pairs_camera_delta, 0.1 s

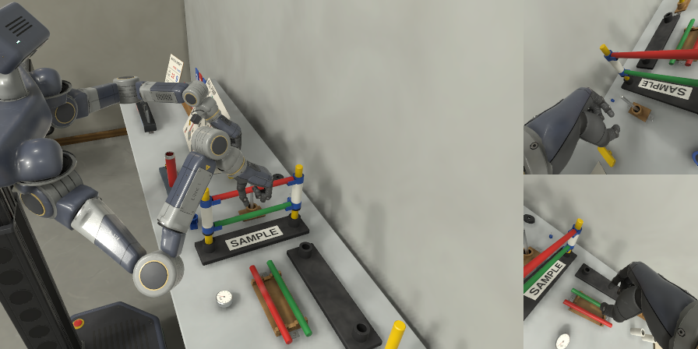R -18 67 1045, -3 81 59, 93 -20 31, 17, tips 15 24 124, 15 70 125, 6 44 74, -10 40 66, -22 39 59. L -113 -75 1395, -3 81 58, -99 -12 11, 8, tips 16 -30 123, 16 -63 124, 6 -43 73, -10 -40 65, -21 -39 59. Base. Camera 1012, 2 -81 -59

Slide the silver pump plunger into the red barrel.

R: position x=+0 y=+0 z=+0 grip=-1 thumb thumb_x=-1 thumb_y=-1 thumb_z=+0 index index_x=+0 index_y=+0 index_z=+0 middle middle_x=+0 middle_y=+0 middle_z=+0 ring ring_x=+0 ring_y=+0 ring_z=+0 little little_x=+0 little_y=+0 little_z=-1 | L: position x=+48 y=+17 z=-15 rotation rx=+0.2 ry=-7.0 rz=-5.6 grip=+5 thumb thumb_x=-1 thumb_y=+6 thumb_z=+2 index index_x=-1 index_y=-6 index_z=+2 middle middle_x=+0 middle_y=+0 middle_z=+1 ring ring_x=+0 ring_y=+0 ring_z=+1 little little_x=+0 little_y=+0 little_z=+1 | base forward=+0 left=+0 turn_left=+0.0
